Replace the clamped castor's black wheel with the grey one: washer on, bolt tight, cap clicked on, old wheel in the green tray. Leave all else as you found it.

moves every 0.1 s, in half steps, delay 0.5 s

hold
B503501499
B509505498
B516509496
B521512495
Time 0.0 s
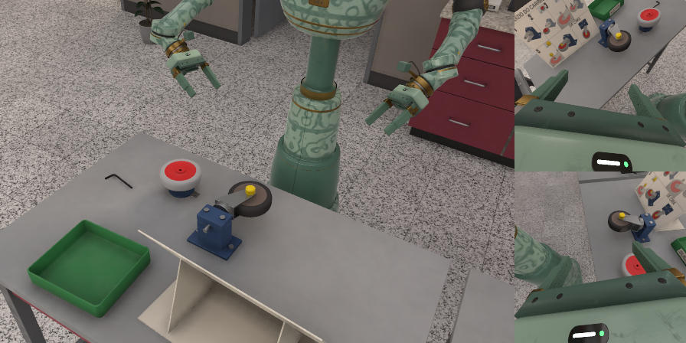C540 R475679552561556444446479419110e479621638 L591671501431562463484538591110e662616581

B524513494
B523512494
B518509495
B509505498
hold
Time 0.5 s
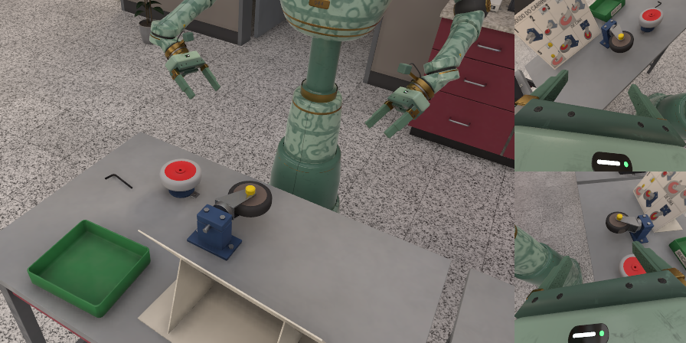C540 R474679546561556444445478419110e480621632 L590671494430562463485538591110e662616573

hold
hold
hold
hold
hold
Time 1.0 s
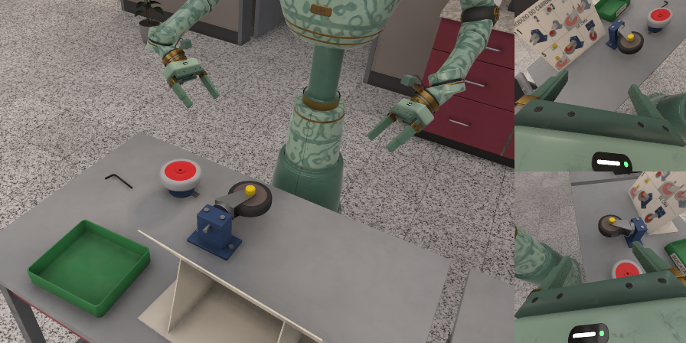C540 R474679538560556443444479420110e481621624 L589671484430562464487537592110e662616564

hold
hold
R500498500500498502500
R496498492496492512500
R492494484490480528500e486494494
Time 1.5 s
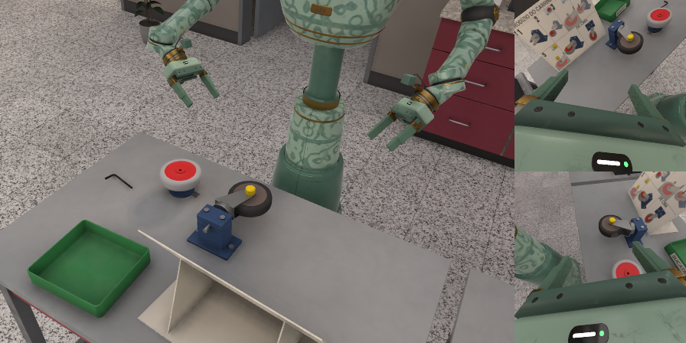C540 R474679538560556443444479420110e481621624 L589671484430562464486538592110e662616564

R488490474482466546500e474490492
R482484466476452562500e466486490
R476474458469438578500e460480486
R474464450463426590500e454474486
R474452442457414600500e450470486
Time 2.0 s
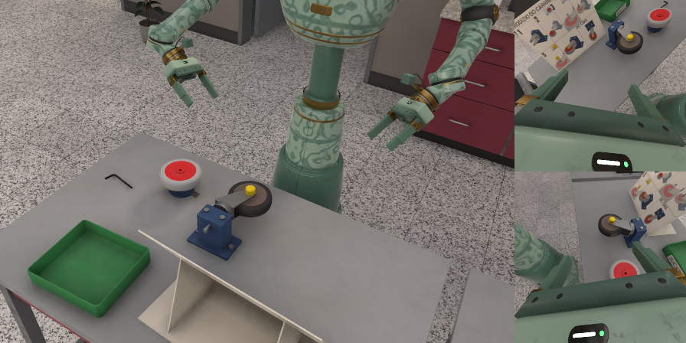C540 R473678537558560445453470417110e479620624 L589671484430562464487538592110e662616564

R480440440455404608500e448464488
R488424438453396614500e446458490
R504412440451390614500e446456492
R522406450453390612500e448454496
R540404462455392612500e452452500
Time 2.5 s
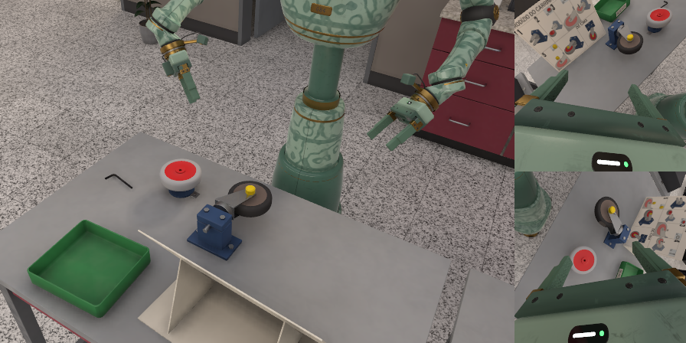C540 R467670524533581452542442431110e468614620 L589671484430562464486538592110e662616564

R556408476457396606500e456452502
R568416490461406596500e462454504
R572424504463416586500e468456506
R570434514466426574500e474460510
R562446520472438560500e478466510
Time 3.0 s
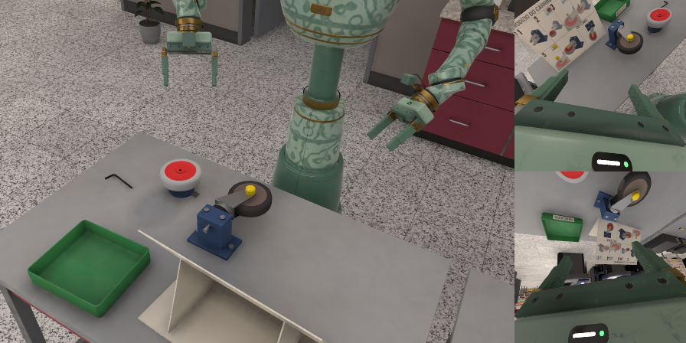C540 R471646510502573432593523528110e454602618 L589671484430562464486538592110e662616564

R552458522478454546500e484474508
R538472518484468530500e490482506
R520486510490482516500e494490504
R506494502
hold
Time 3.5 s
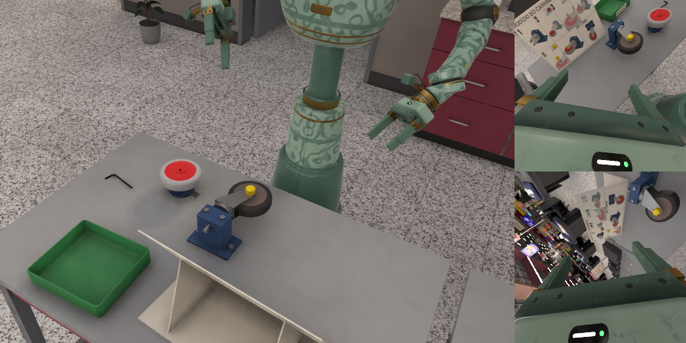C540 R490627511511552415512584553110e446591619 L589671484430562464486538592110e662616564

R500500500500500500500
hold
hold
L494496502498504500500
L478492506494514498500
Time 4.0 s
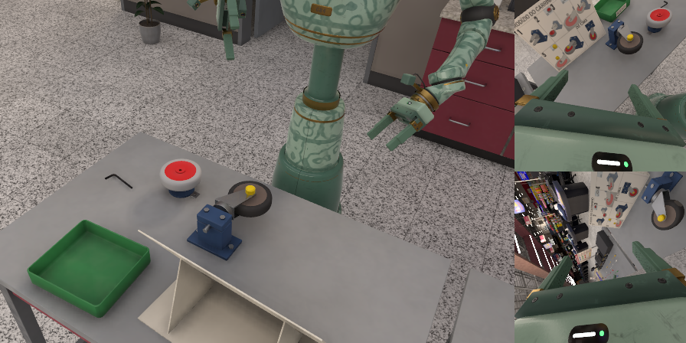C540 R495623514517547413491588546110e444588620 L589671484430562464486538592110e663616564

L456484512486526496500e486508486
L434476518478540494500e476512480
L416466525470554494500e472514468
L402458535460566494500e468516458
L394448545448580494500e462516450
L392438555438590494500e458514442
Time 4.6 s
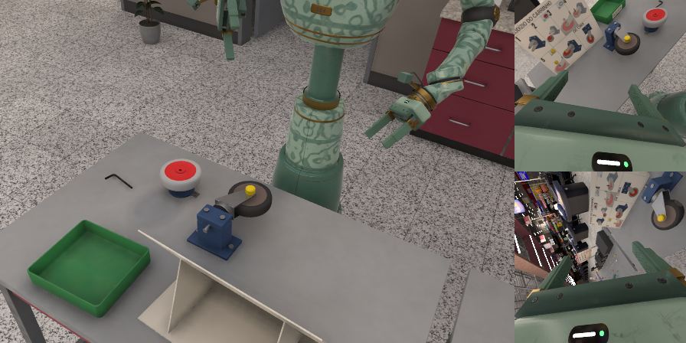C540 R495623514517547413491588546110e444588620 L584669486427561469497543590110e661617562

L396434563428600496500e452510434
L406432569418610497500e446506428
L418430573410618501500e443498422
L436434572404624503500e443492420
L454440568398630505500e441484418
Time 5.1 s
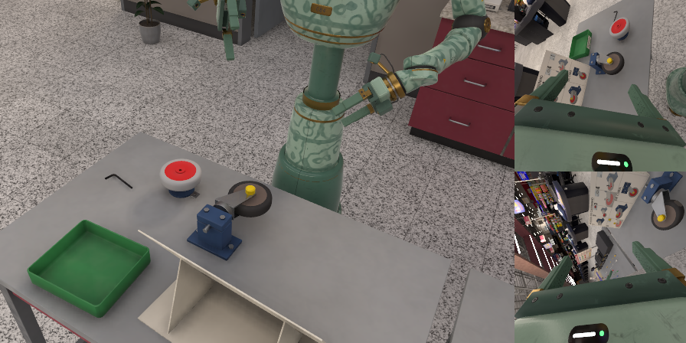C540 R495623514517547413491588546110e444588620 L558657496419559495550572548110e652621550

L472446558394634507500e441476418
L488454542394634505500e441470420
L500458526396636503500e441462422
L506462510400634499500e445454426
L510464494404630493500e448450432
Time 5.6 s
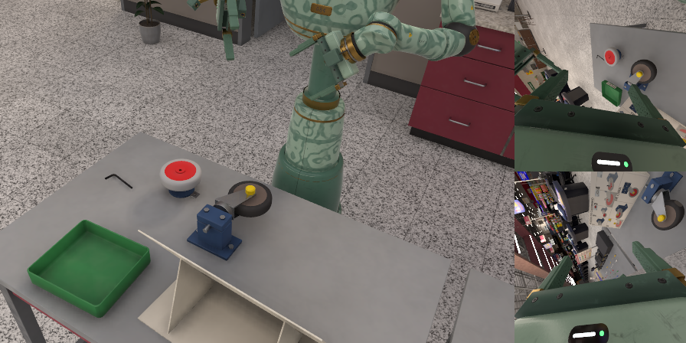C540 R495623514517547413491588546110e444588620 L537639515434570527531558425110e636620530

L512464482410622487500e452448438
L512462474416614483500e456446446
L510462470422602481500e462448454
L508462468432590480500e468452462
L504464470442576478500e472456468
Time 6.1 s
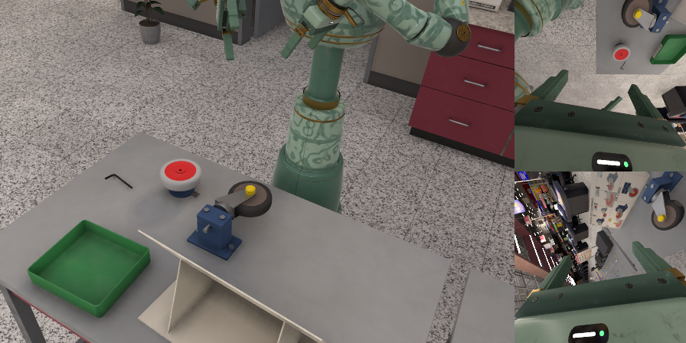C540 R495623514517547413491588546110e444588620 L536628520463592513422476442110e622609510

L502466474452560480500e478462476
L500472480462546484500
L500480488474532488500
L502488494486518492500
L502496498494506496500
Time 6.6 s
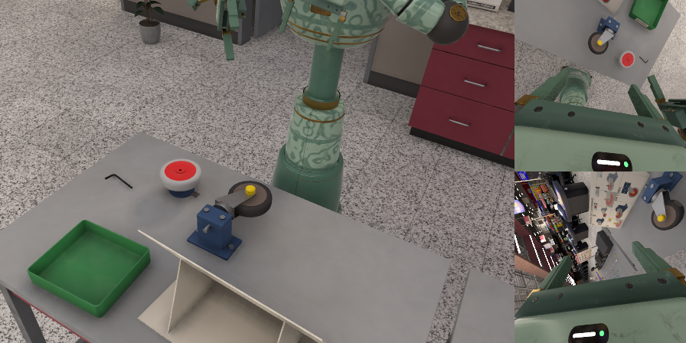C540 R495623514517547413491588546110e444588620 L538618512474593475411488545110e612596498

hold
L500500500
hold
L496500496500502502480
L470502478502512504500e504520512
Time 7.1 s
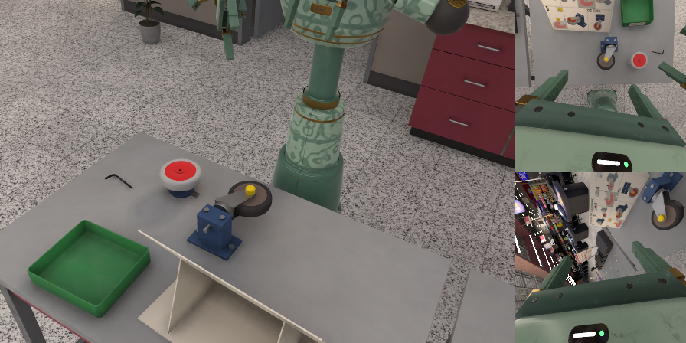C540 R495623514517547413491588546110e444588620 L538613509475589461427509568110e610591495

L444506456504522508475e500532522
L432506444502528510500
L430506442502530510480
L430506442502530510500
L436506448502528510500
L460502468500518508500
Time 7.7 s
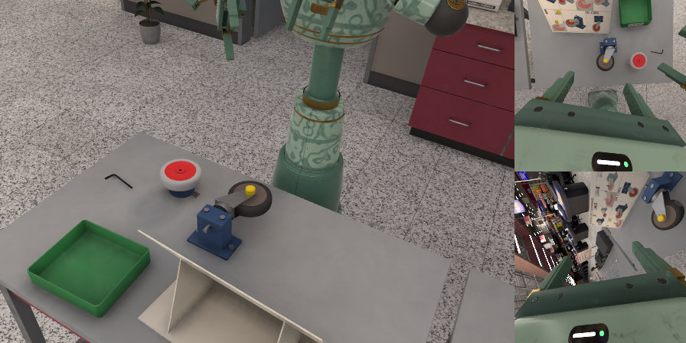C540 R495623514517547413491588546110e444588620 L534614505471589464431507572075e610595498

hold
hold
hold
L500500500
hold
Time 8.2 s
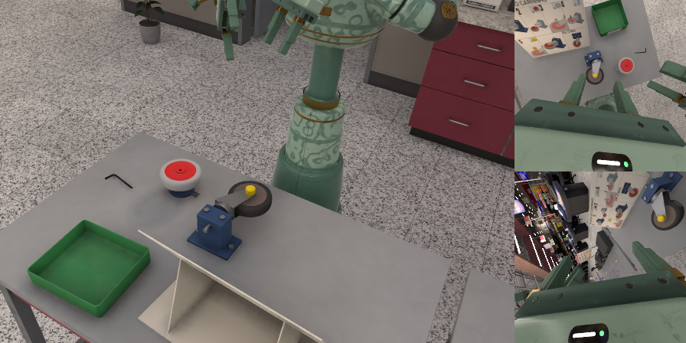C540 R495623514517547413491588546110e444588620 L516616491458587476451500587050e606597500

hold
R500506500e500508500 L500506502e502502496
R502514500e502518502 L502514502e504502490
R502522500e502526502 L502522500e506506486
R500526500e500530502 L500526500e504512486
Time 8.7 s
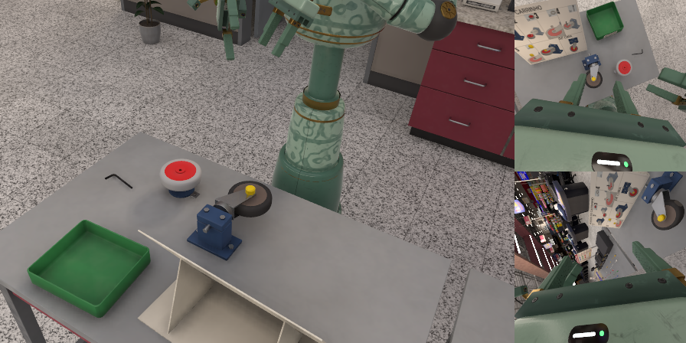C540 R495623514517547413491588546110e444588620 L516616490456587476452500588050e606597500

R500534500e500538502 L500536500e504522488
R500542502e502542502 L500542500e504526488
R500548502e504546502 L502548502e506530490
R502552500e504548502 L502550500e506532492
R502544500e502544502 L500544500e502532494
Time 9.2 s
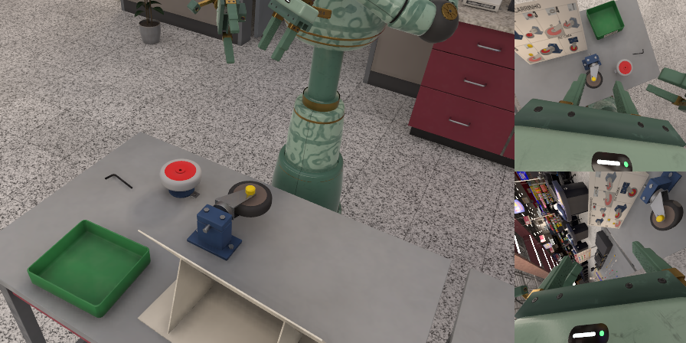C540 R495627514517547413491588546110e444594620 L516620490456586476452500588050e607598498

R500538500e500540502 L500538500e502532494
R500538502e500540502 L500538502e502532494
R500540502e500542502 L500540502e502532494
R500540500e500542500 L502540500e502534494
R502542500e500542500 L502542500e502534494
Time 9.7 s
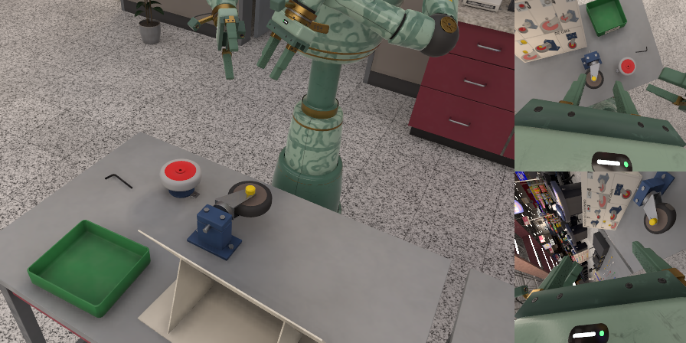C540 R495640514517547413491588546110e445606621 L516633490456586476452500588050e609607495

R502540500e500542500 L502540500e500534494
R500540500e500542502 L500540500e500534494
R500540500e500542502 L500540500e500534496
R500540502e500540502 L500538500e500534496
R502538502e500540500 L500538502e500534496
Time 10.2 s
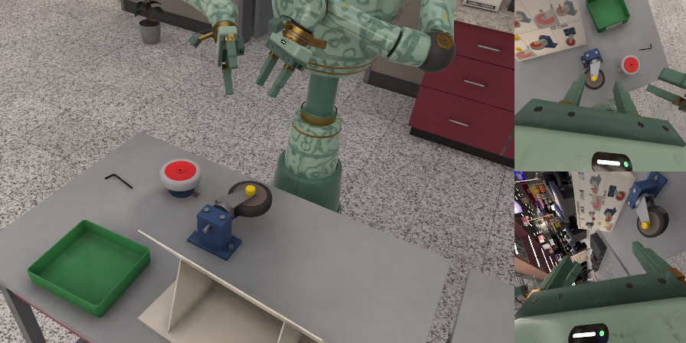C540 R495651514517547413491588546110e445617621 L516644490456586476452500588050e609616494

R502538500e500540500 L502538502e500534494
R500538500e500540500 L502538500e500534494
R500538500e498540500 L500538500e500534494
R500540500e500542500 L500542500e500536494
R500540500e500542500 L500540502e500536494
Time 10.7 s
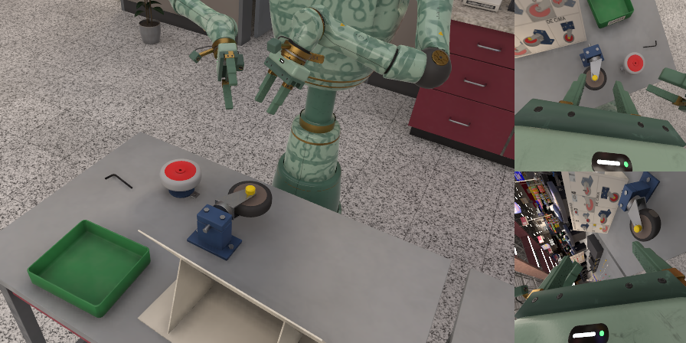C540 R495662514517547413491588546110e445629621 L516655490456586476452500588050e609625492

R500542500e500542500 L500542502e500536494
R500540500e500542500 L502540500e500536494
R500540500e500542500 L502540500e500536494
R500538502e498540500 L500538500e500534494
R500540502e498542500 L500540500e498534492
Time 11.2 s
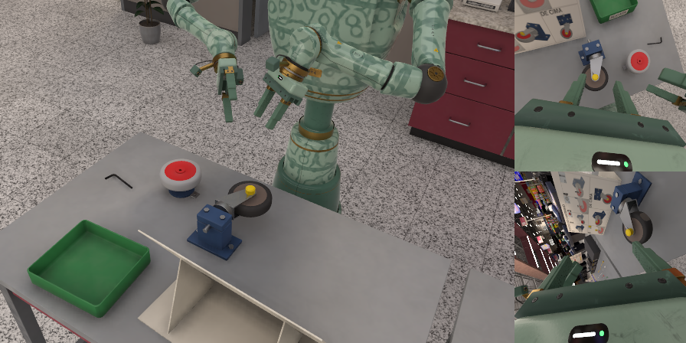C540 R495673514517547413491588546110e445640621 L516666490456586476452500588050e610635491

R500542500e500544500 L500542500e500536492
R502542500e500544500 L500542500e500536494
R502538500e500542500 L500538500e498536494
R502538502e498540500 L502538502e498534492
R502538502e498542500 L502538502502502498500e498534490
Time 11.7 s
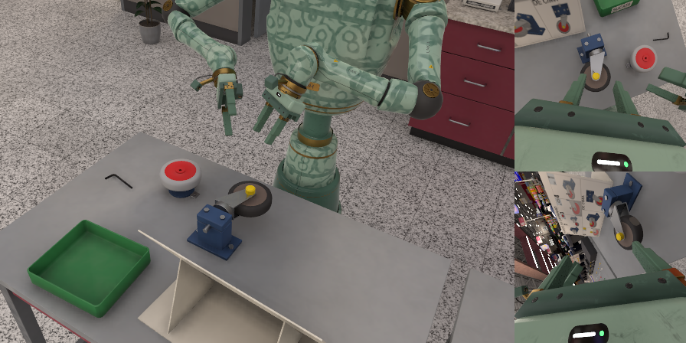C540 R495684514517547413491588546110e445651621 L516677490456586476452500588050e610645489

R500540500e498544500 L500540500e498536490
R500542500e498544500 L500540500500500500500e498534490
R500540500e498542500 L500540502e500534490
R500534500e498540500 L500534500e498530488
R500526500e496536498 L502528500e498524486
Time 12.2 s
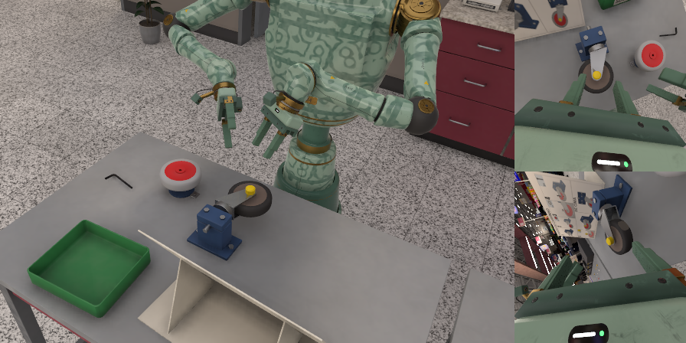C540 R495695514517547413491588546110e445663621 L516688490456587476452500588050e609654487

R500520500e496528498 L502520500e498516488
R500512500e498516500 L500512500e500504492
Re502506502 Le500496496
hold
hold
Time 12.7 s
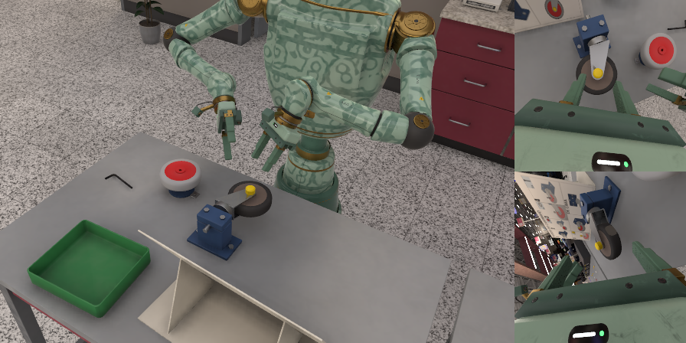C540 R495706514517547413491588546110e444674621 L516699490456587476452500588050e609663484

hold
hold
L480538488500500500495
L462570476
L468566480
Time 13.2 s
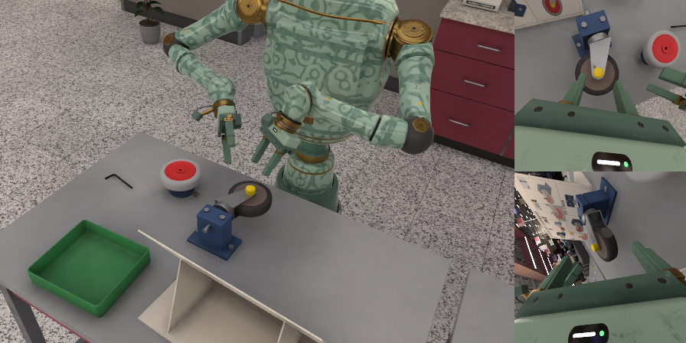C540 R495708514517547413491588546110e444676621 L516701490456587476452500588050e609663483

L484544492
L496528500
L500522500
L500514500
hold
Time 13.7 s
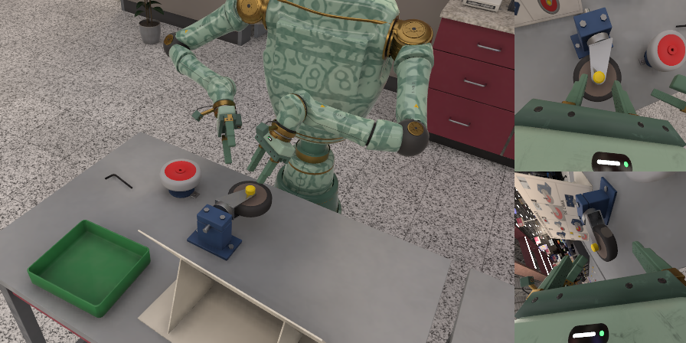C540 R495708514517547413491588546110e444676621 L511710487457587477452500588045e605668486

hold
L502500502500500500460
L502500500500500500460
L500500500500500500460
L500498500500500500490
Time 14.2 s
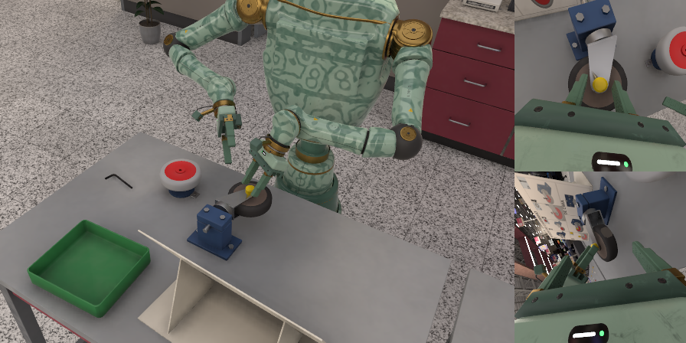C540 R495708514517547413491588546110e444676621 L510717486456587476452500588045e605671487

L500498500500500502490
L500498500500500502490
hold
hold
hold
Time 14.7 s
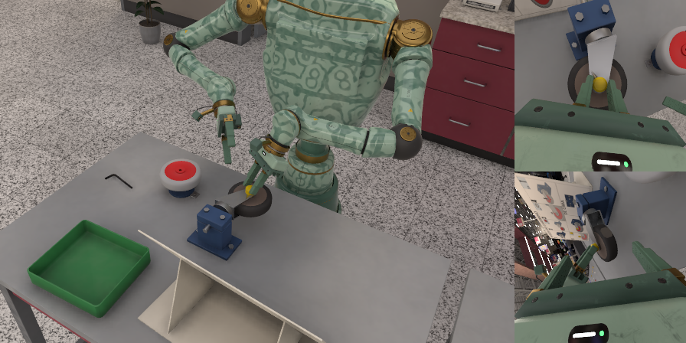C540 R495708514517547413491588546110e444676621 L510717486457587476452500588026e605671487

hold
L500486500
L502468500
L518454494
L538452486500498498500
L566474476
L590504469500496500500
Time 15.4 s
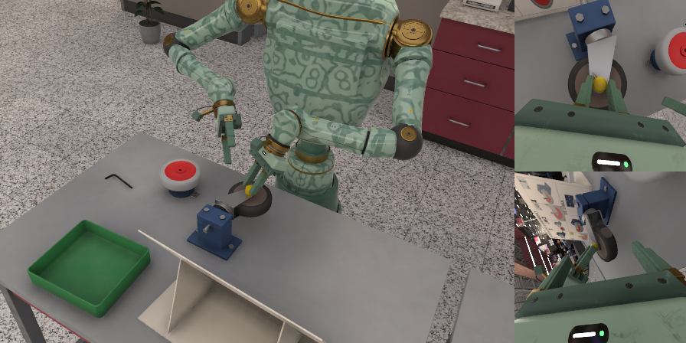C540 R495708514517547413491588546110e444677621 L510716486456587476452500588026e605670487

L602518463
L602522465500496500500
L594528467500496498500
L582538471500496498500
L568556476
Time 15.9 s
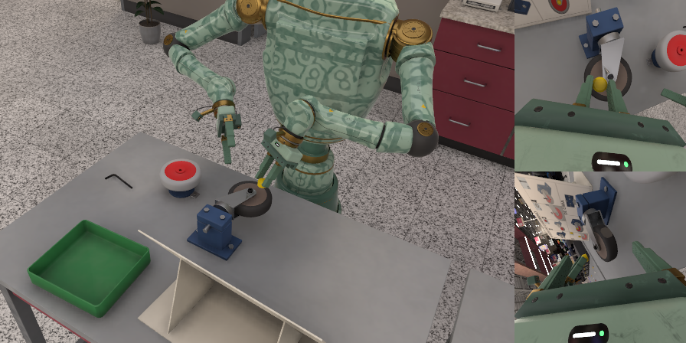C540 R495708514517547413491588546110e444676621 L523708481456586475451500587026e618665483

L554572480500498500500
L538588486
L524596492
L516586494
L510566496
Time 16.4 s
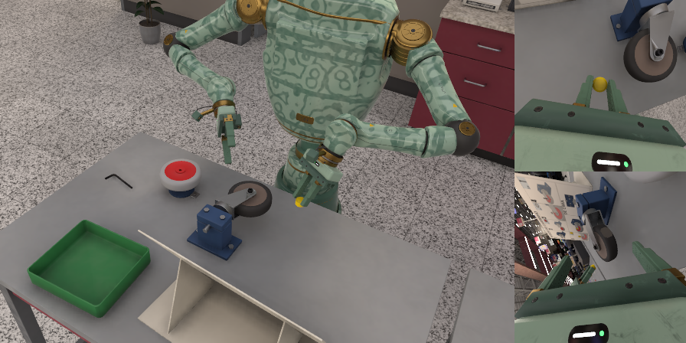C540 R495708514517547413491588546110e444676621 L547718473457587474448500586026e642666488

L506546500e498524514
L502528502500500500524
L500512502
hold
L500500500
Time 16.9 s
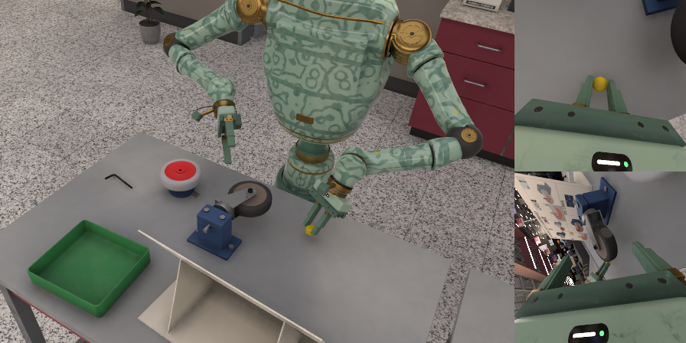C540 R495708514517547413491588546110e444676621 L553740470458587474448500585026e646673494

L500494500
L500466500
L500432500
L502408502502508490500
L504400502504514478500
L496402506506518474500
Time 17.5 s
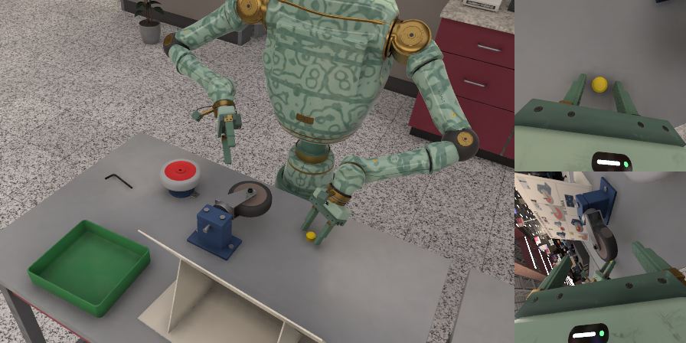C540 R495708514517547413491588546110e444677621 L554744470458587474448500585050e646676495

L484414510508520474496
L468436516506520474500
L454458520506520476494
L438476524506520480500
L426488525504520482495
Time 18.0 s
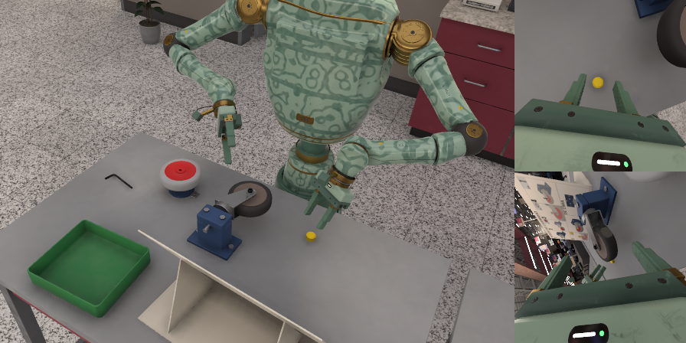C540 R495708514517547413491588546110e444677621 L554723470465591478454504589050e644663488

L420496529504520482500
L418500531506518484495
L418500531506518484500
L418500529506520484494
L418500529506520486500
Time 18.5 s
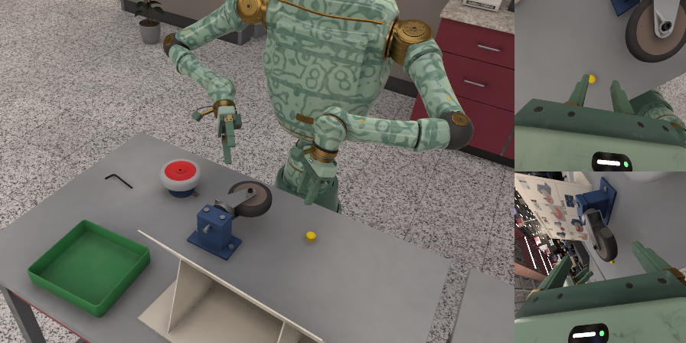C540 R495708514517547413491588546110e444677621 L542711475481597489472506596035e622656480

L422498527506518488500
L452498518504512494500
L484500508
hold
hold
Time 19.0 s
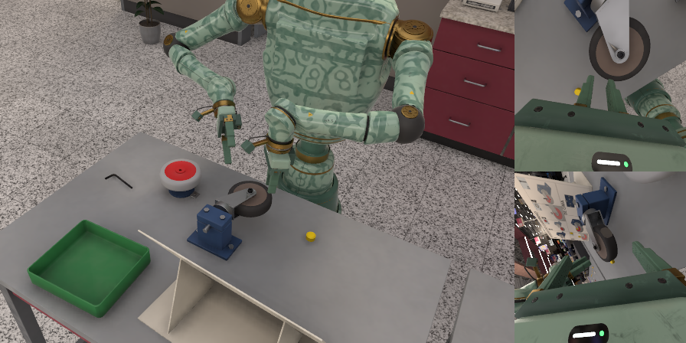C540 R495708514517547413491588546110e444677621 L519711484496600497491503600024e591654484

L500500500500500500500
hold
L500510500
L498528500
L496536502
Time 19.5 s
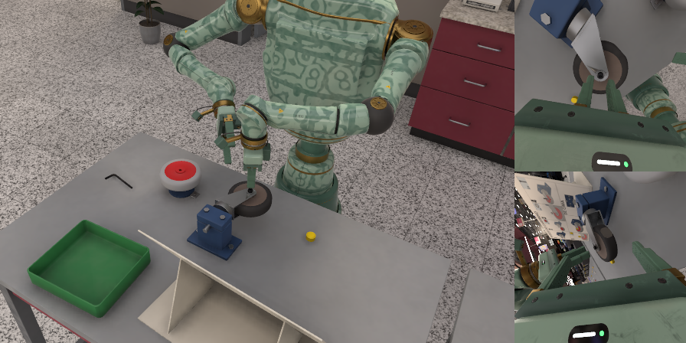C540 R495708514517547413491588546110e444677621 L511711487500600500499500600024e583653487

L498526502
L500514500
hold
L500500500
L500500502500500500476
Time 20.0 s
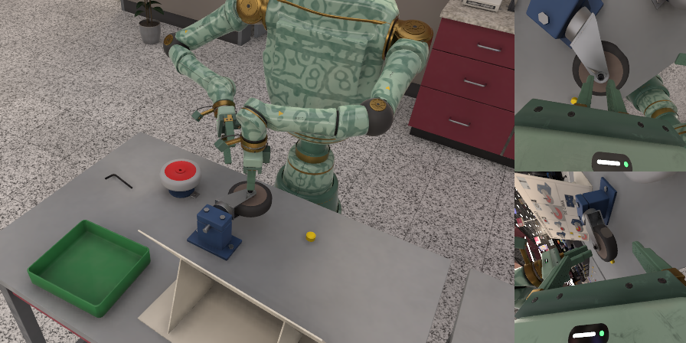C540 R495708514517547413491588546110e444677621 L510715487500600500499500600024e582656489

hold
hold
hold
L500498498500492500500
L500498498500454500500
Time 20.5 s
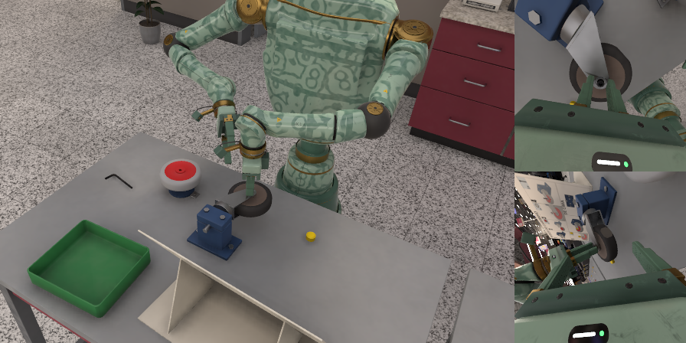C540 R495708514517547413491588546110e444677621 L510718487500600500499500600024e582657489

L502498498500414500500
L502498500500396500500
L502498500500392500500
L500498502500392500500
L500498502500392500500
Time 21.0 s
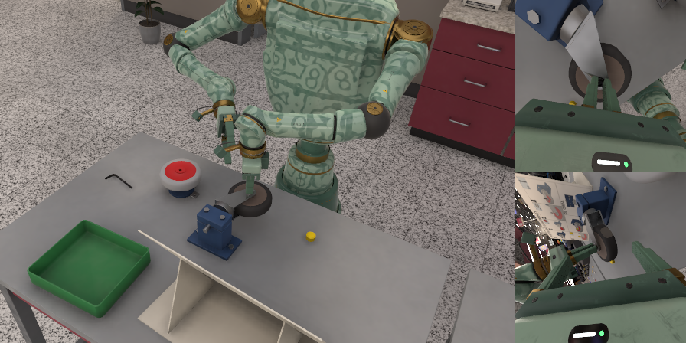C540 R495708514517547413491588546110e444677621 L510718487500600500492500600010e582657489

L500498502500392500500
L500498502500392500500
L498498502500392500500
L498500504500392500500e494476498
L496500502500392500500
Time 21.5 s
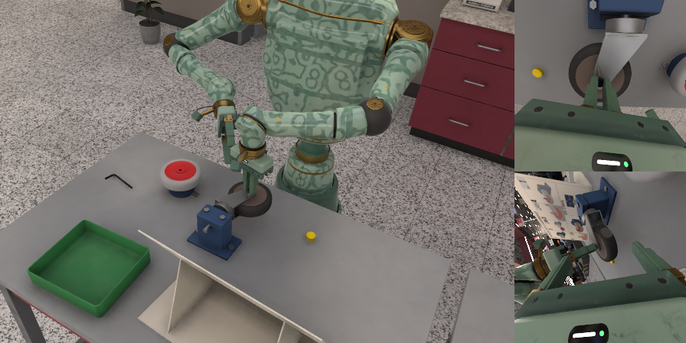C540 R495708514517547413491588546110e444677621 L510718487500600500412500548010e582653488

L496500502500392500500
L496500502500392502500
L494500502500392502500
L494500500500392502500
L494500500500392502500
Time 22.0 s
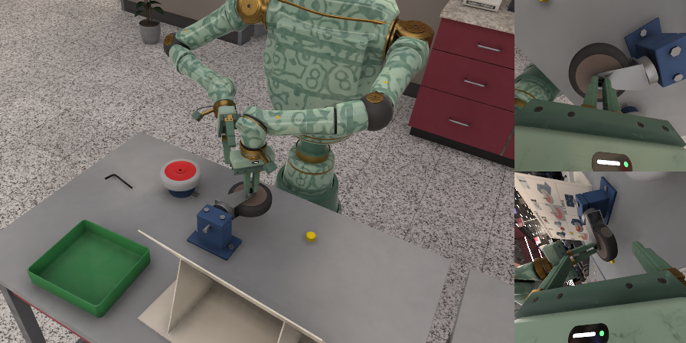C540 R495708514517547413491588546110e444676621 L511718487501600500413501451010e581648488

L494500500498392502500e494472500
L494500498498392502500
L494500498500392502500
L494500496500390502500
L494500496498390502500
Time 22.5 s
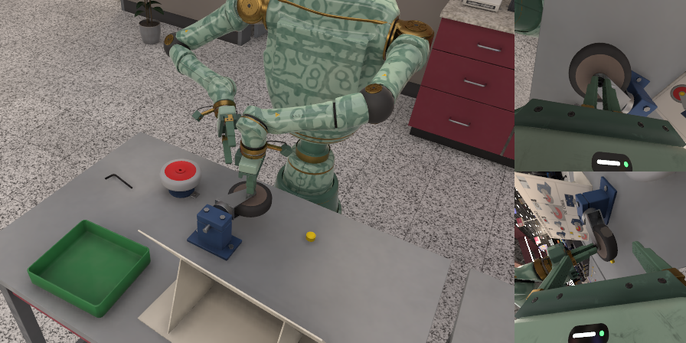C540 R495708514517547413491588546110e444677621 L511718487501600501496501400010e580643487

L496500494498392502500
L496500494498392502500e486468508
L496500494498400500500
L498500494498438500500
hold
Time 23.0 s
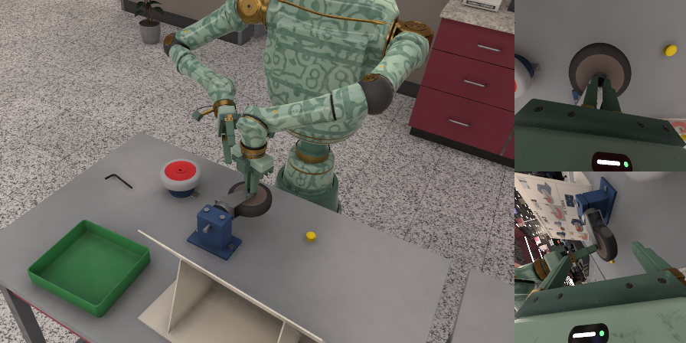C540 R495708514517547413491588546110e444677621 L511718488500600501584500445010e578637488

hold
L500500494498500500500
hold
L500500492498500500512
hold
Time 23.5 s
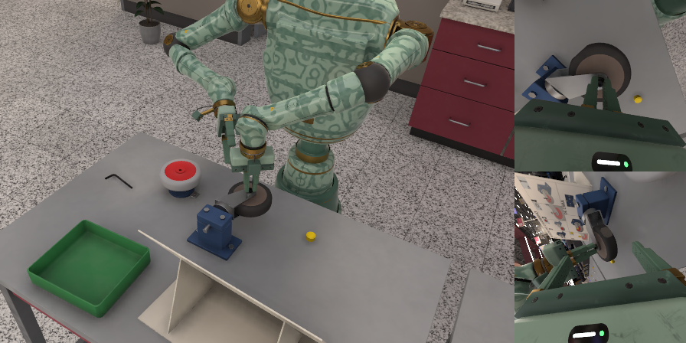C540 R495708514517547413491588546110e444677621 L510718488500600501598500521010e576632489

hold
L500500502
L500498504500510500500
L500498504500546500500
L500500502500584500500
L500500502500602500500
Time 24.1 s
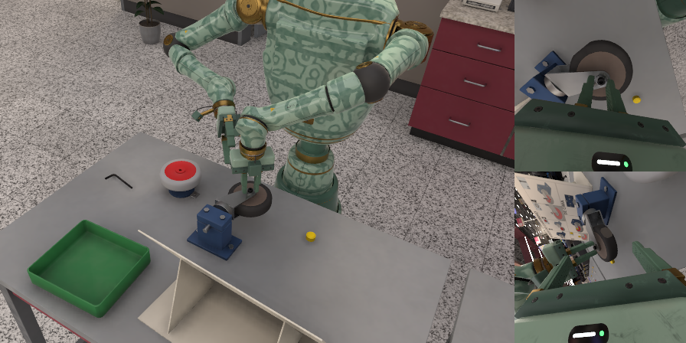C540 R495708514517547413491588546110e444677621 L510718487500600500598500521022e576632489

L500500502500606500500
L500500502500606500500
L500500500500606500500
L502500500500606500500e504518498
L502500500500608500500
